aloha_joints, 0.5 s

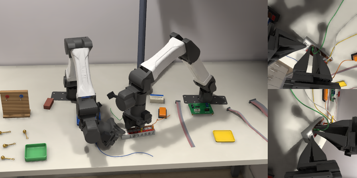R joints 14 28 110 36 32 6, 339 -77 29, -16 84 -53, -12 51 85, 0. L joints 48 37 73 68 90 94, 317 -57 41, 1 -2 -100, -72 70 -2, 12. Camera 1728 -114 1160, -83 4 -55, 2 100 5
[0.844, 0.650, 1.280, 1.195, 1.566, 1.643, 0.17, 0.250, 0.494, 1.925, 0.620, 0.557, 0.101, 0.00]

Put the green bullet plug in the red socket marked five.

[0.844, 0.652, 1.275, 1.196, 1.566, 1.593, 0.00, 0.250, 0.494, 1.925, 0.619, 0.557, 0.100, 0.00]
